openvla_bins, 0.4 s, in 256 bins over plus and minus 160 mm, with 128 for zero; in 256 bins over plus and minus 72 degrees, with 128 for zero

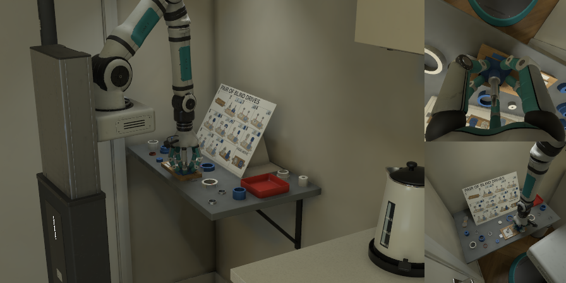R -100 97 2155, 1 95 31, 2 -31 95, 43, tips 0 -29 146, 28 -9 146, 17 24 146, -17 25 146, -29 -9 146. Base. Camera 792, -1 -95 -31

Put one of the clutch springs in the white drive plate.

128 88 116 128 129 128 71 128 128 128 128 128 128 128 128 128 128 128 128 128 128 128 128 128 128
